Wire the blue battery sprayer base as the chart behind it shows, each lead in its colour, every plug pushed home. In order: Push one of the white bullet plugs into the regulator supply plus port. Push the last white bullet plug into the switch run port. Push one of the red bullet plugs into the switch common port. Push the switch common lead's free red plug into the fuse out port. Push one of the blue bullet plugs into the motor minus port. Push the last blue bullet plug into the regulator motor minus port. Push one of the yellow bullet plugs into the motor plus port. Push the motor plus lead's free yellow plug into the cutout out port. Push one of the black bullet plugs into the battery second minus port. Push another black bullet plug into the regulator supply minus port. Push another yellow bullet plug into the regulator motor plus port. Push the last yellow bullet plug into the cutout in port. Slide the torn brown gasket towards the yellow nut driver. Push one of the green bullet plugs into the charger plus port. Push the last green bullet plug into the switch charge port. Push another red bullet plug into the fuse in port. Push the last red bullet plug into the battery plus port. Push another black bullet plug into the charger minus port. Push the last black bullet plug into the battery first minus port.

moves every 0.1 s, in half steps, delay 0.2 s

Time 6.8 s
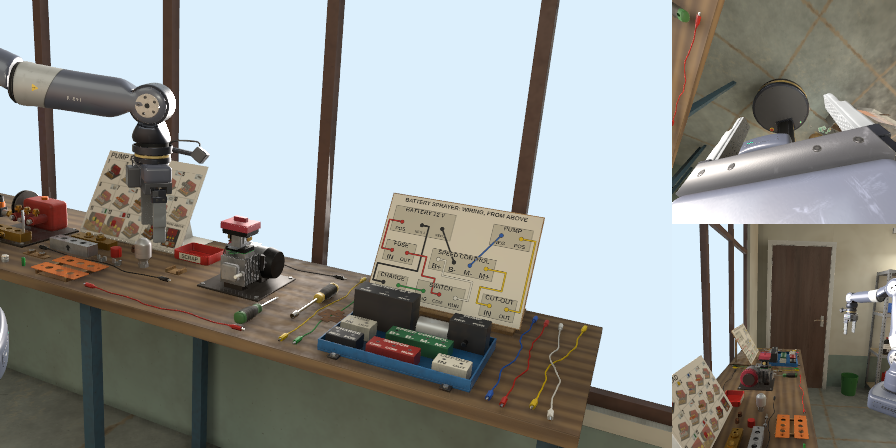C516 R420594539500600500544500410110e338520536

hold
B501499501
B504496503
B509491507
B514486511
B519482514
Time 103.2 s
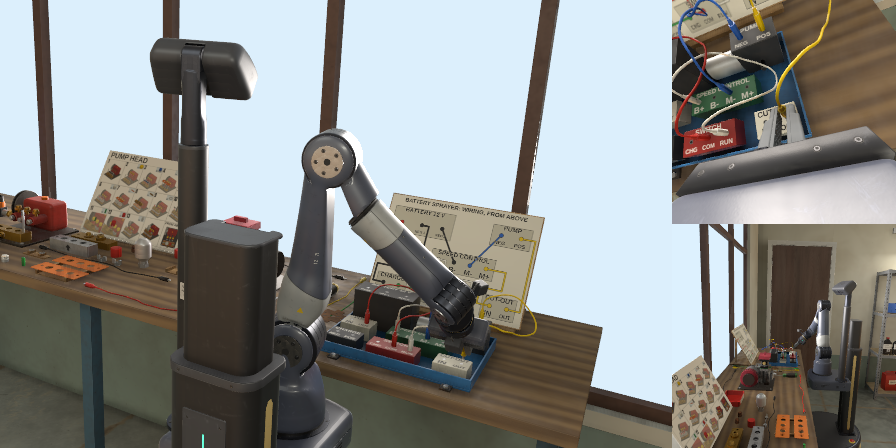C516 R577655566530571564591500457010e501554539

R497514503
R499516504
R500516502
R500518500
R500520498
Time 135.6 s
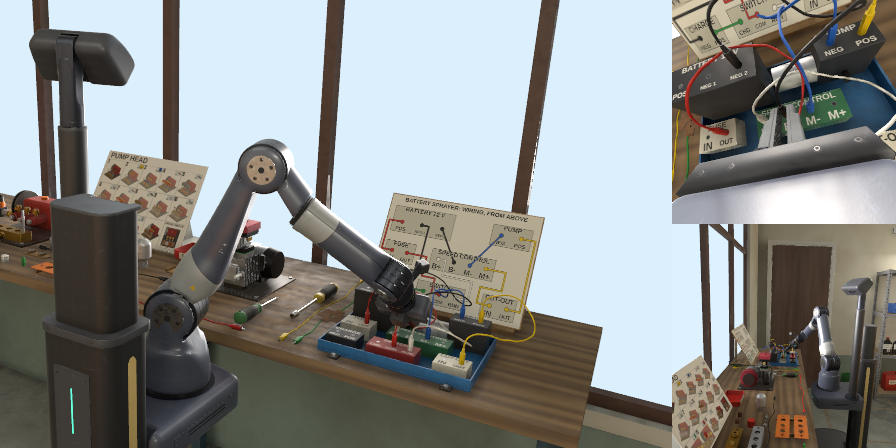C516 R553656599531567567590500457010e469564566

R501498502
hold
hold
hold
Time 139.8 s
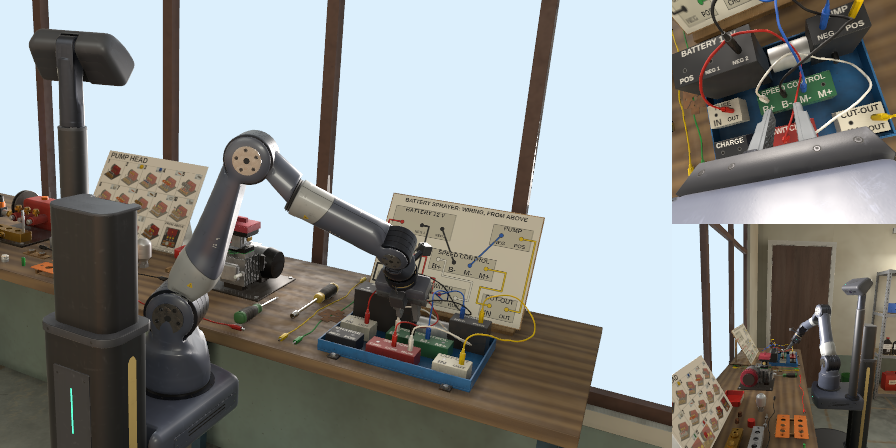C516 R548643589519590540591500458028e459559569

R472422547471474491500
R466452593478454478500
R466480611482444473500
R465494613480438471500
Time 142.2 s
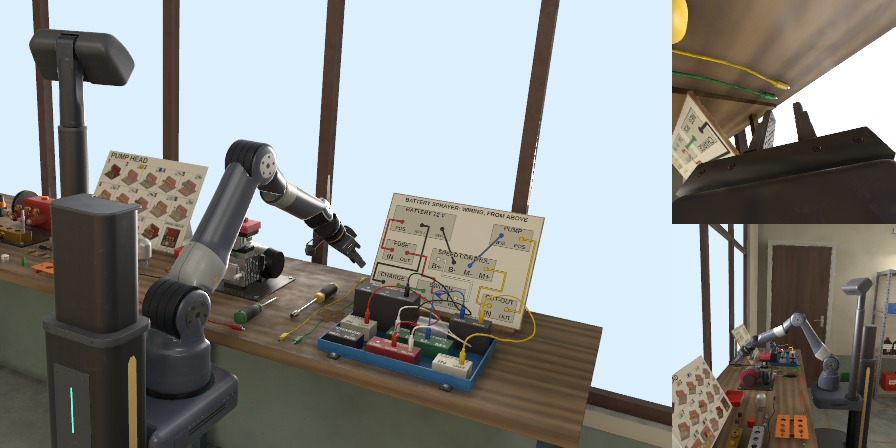C516 R526660707556571543443496582028e456574620

R509510498500500500500
hold
hold
hold
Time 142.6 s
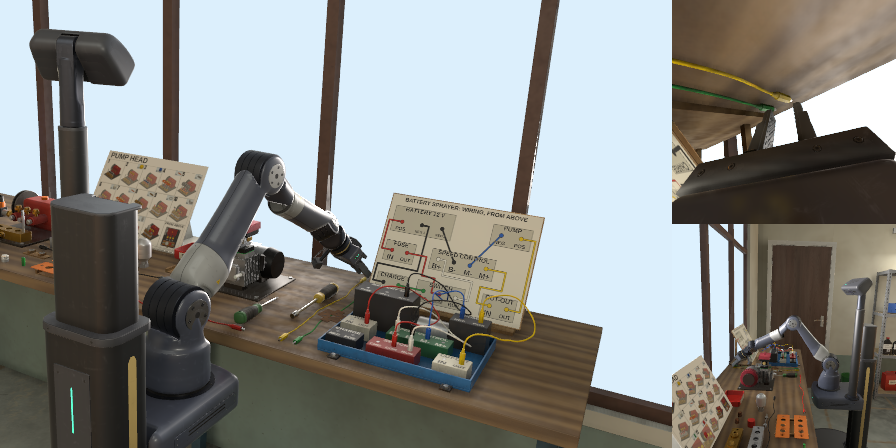C516 R531667709556571543439500579028e460580624

hold
hold
R499496496
hold
R501498496
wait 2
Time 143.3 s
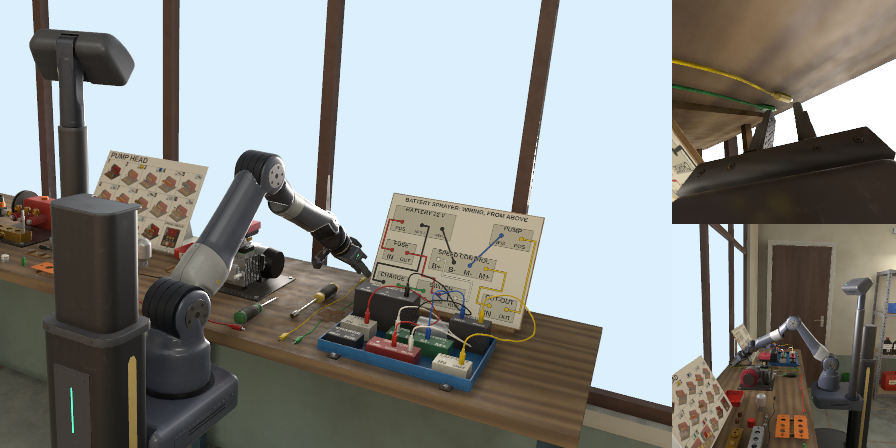C516 R531667709556571543439500579028e460579624

R498510500500502500500
R498518500
R500516500500502500500
R500510500
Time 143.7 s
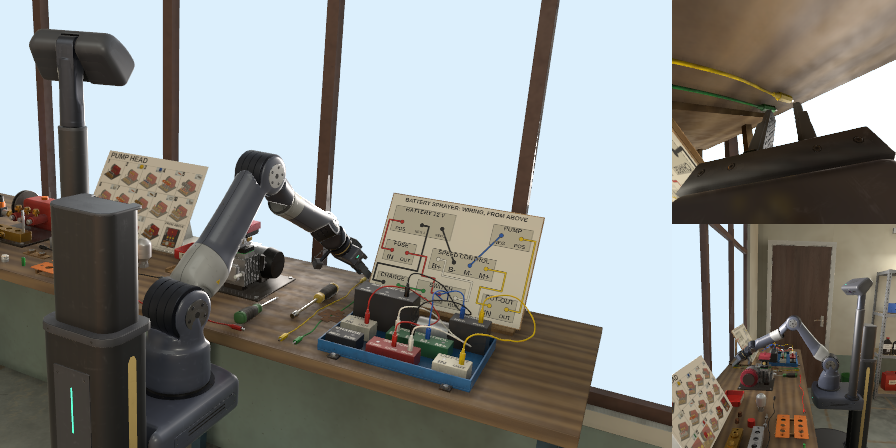C516 R531668709556571543439500579028e460580625

R498508500
R499506498
R500506498
R500506498
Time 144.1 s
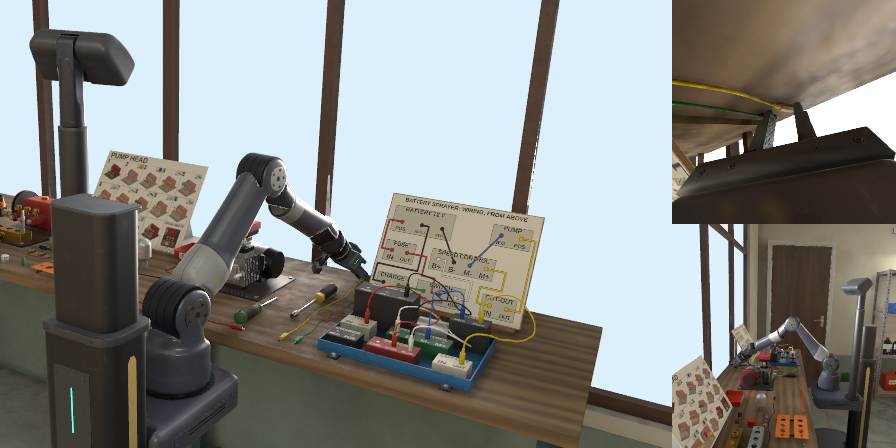C516 R531671709556571542440500580028e461581626

hold
hold
hold
R500504498500500500472
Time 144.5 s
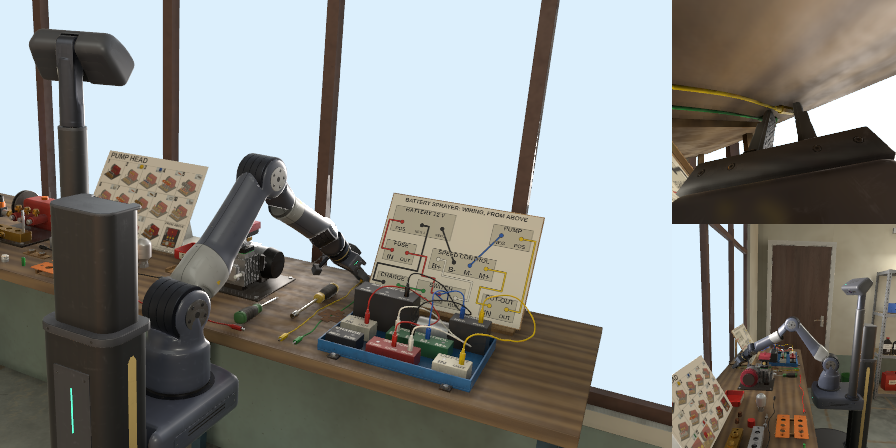C516 R531672709557571543440500580028e461582626

hold
hold
hold
hold
hold
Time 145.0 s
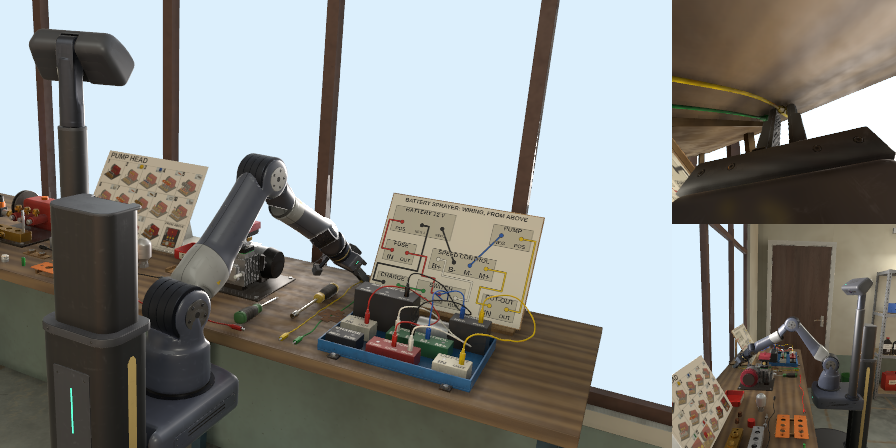C516 R531672709557570542440500580011e461582626

hold
hold
R492490500
R482472498502498500500
R469440484504496499500
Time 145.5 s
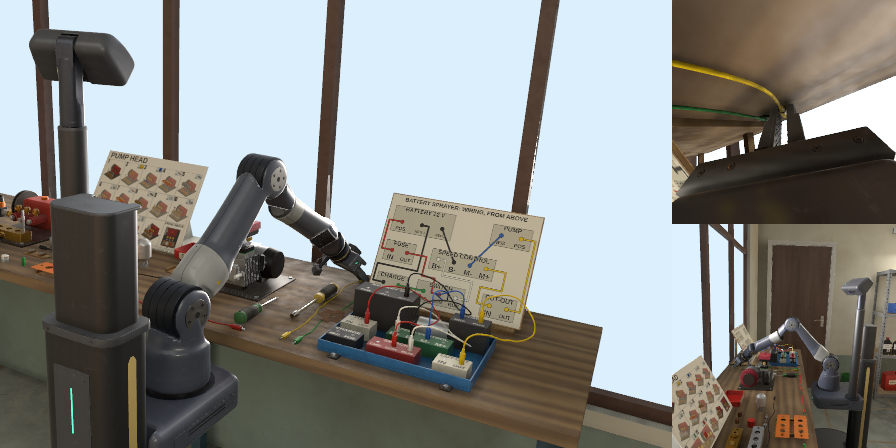C516 R531672709557570542440500580010e461582626

R458420468505496497500
R453408448506500499500
R456408434508506502500
R458408424509510504500
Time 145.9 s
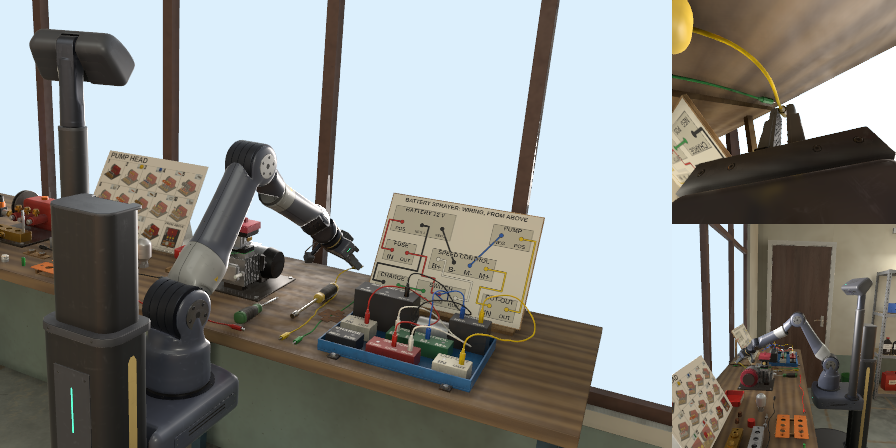C516 R523658704557568546438499579010e455573619

R460410417511512507500
R467414412513516507500
R472416409514520510500
R477420406518524512500
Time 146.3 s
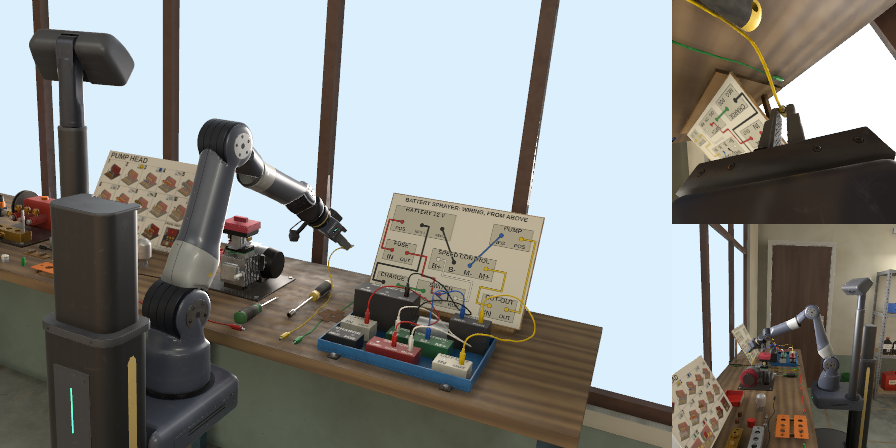C516 R514638687558567547445490583010e443560600

R482424403520526513500
R489424399523530514500
R494428396525534516500
R501432393528538521500
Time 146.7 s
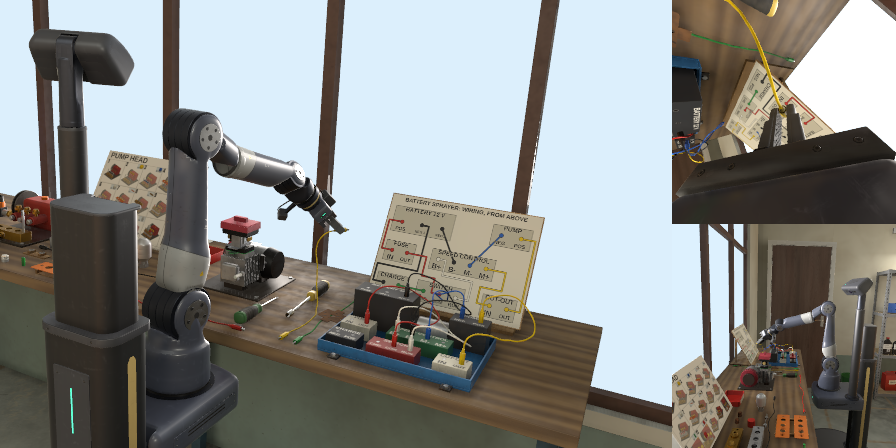C516 R509621667561565546462474588010e430553578

R508438395529540523500
R519444394531544526500
R527454393532550528500
R538466398535554535500
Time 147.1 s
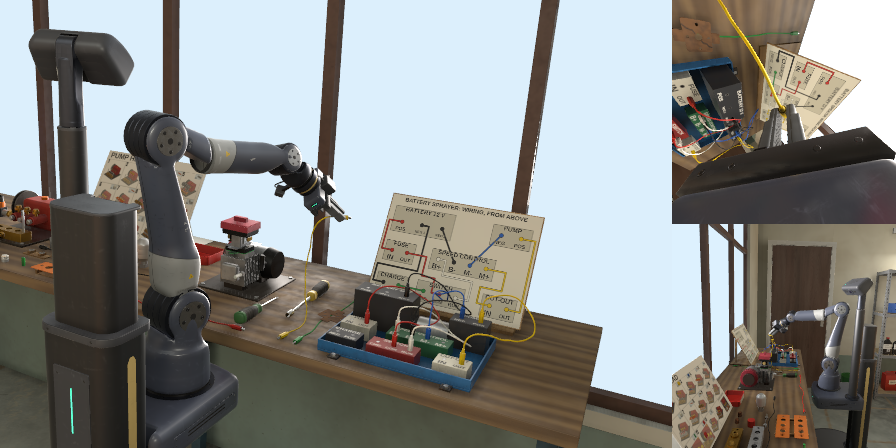C516 R510607644563565542493450587010e416553561

R550476401536554539500
R563492408535552541500
R571508416535550543500
R580522422537548544500
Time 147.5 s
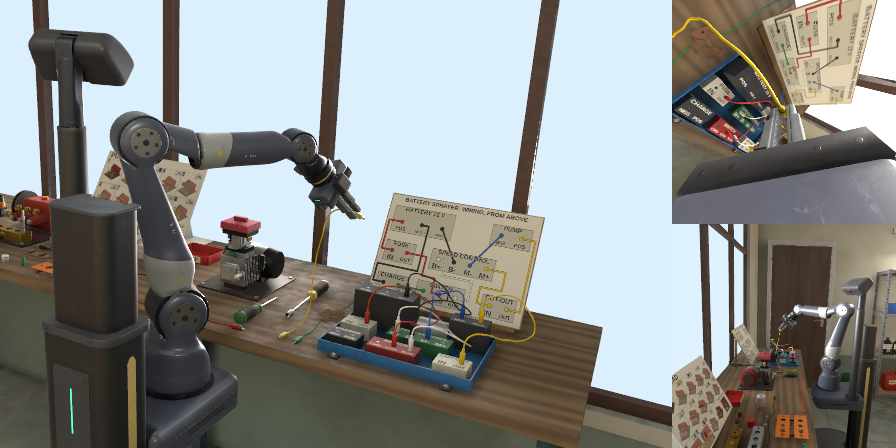C516 R518601622559572536540434564010e409555561

R583532427537544546500
R585546436537538544500
R586558442537534542500
R582568449535528541500
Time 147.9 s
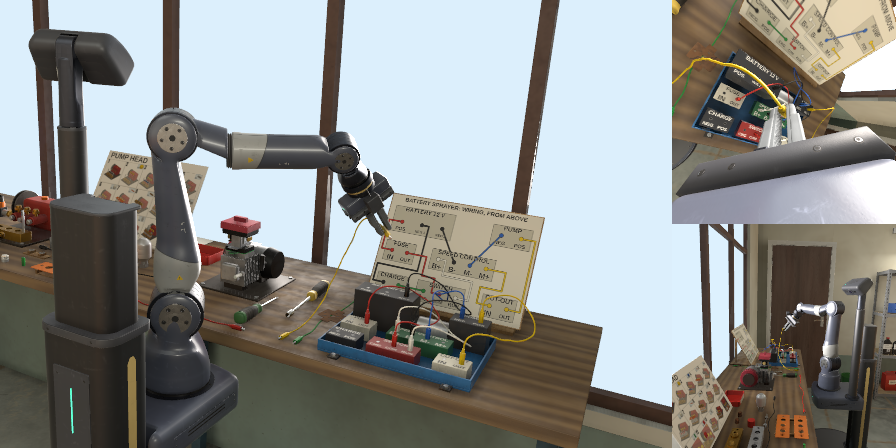C516 R535606606546580539578443526010e423553570

R581576453536524539500
R577584461535520535500
R571590468533516533500
R566600474530514532500
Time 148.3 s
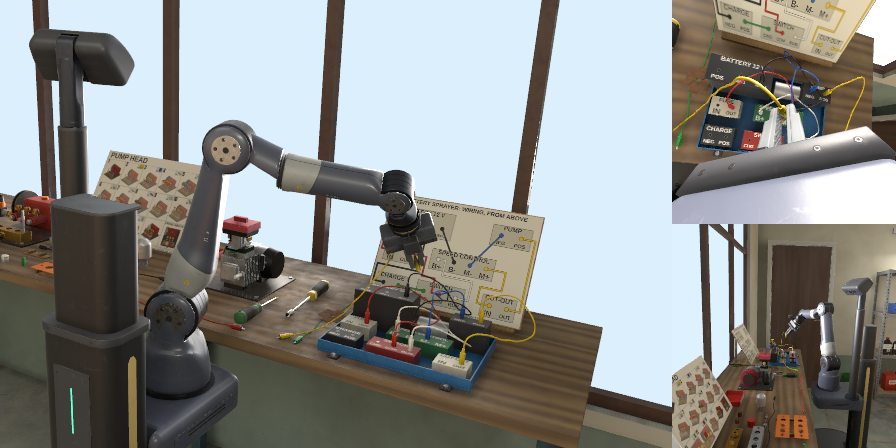C516 R554622595530579554594468495010e451557569

R556602482524510528500
R541592493516506520500
R527580500509502514500
R514556503504500509500
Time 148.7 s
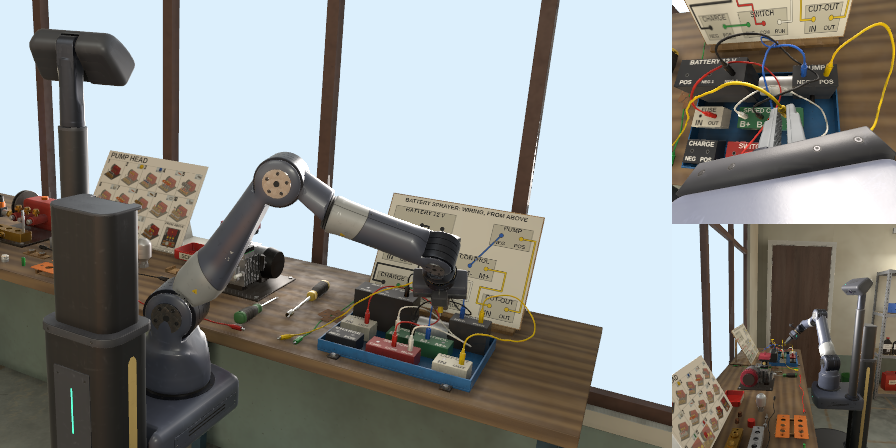C516 R567644590517572567598493482010e477570562

R505532503501500504500
R499512504500500502500
R500502502
hold
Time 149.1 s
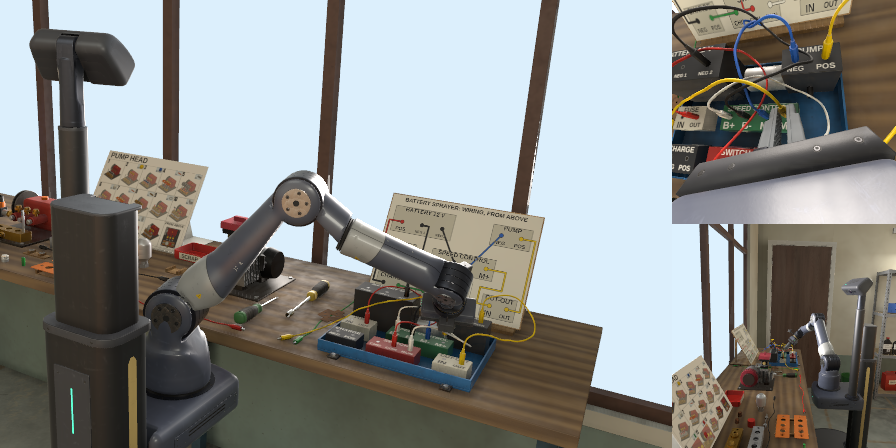C516 R571655591513571569598500482010e487578561

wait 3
R498500501
R497500503
hold
hold
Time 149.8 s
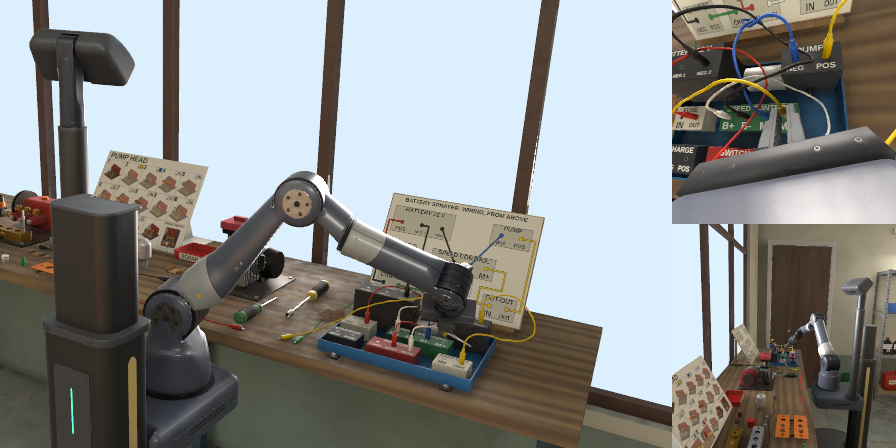C516 R571655591513571569598500482010e487578561

R498498500
hold
R498502500
R500508502
R500514502
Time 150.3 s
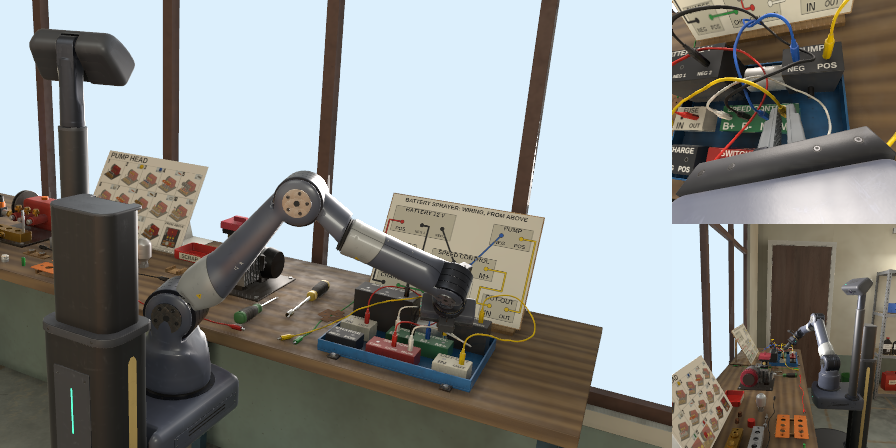C516 R570655591513571569598500482010e487578561

R500514502
R498516500
R498520500
R498522500
